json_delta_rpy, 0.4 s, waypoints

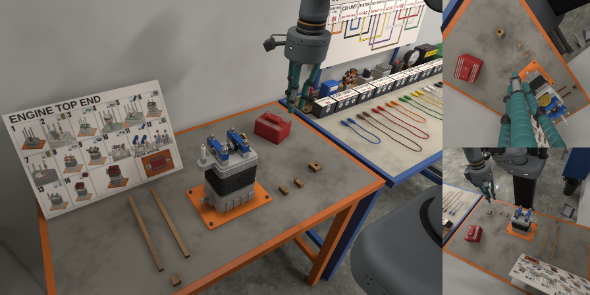R 516 3 268, 0 1 -100, -100 1 0, 25. Base. Camera 33 522 684, 65 -39 -65, -50 -87 2

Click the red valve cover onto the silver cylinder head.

{"arm": {"position": {"x": -0.6, "y": 1.1, "z": 0.2}, "rotation": {"roll": -0.1, "pitch": 0.0, "yaw": 0.0}}, "base": {"forward": -0.2, "left": -65.7, "turn_left": 0.0}}
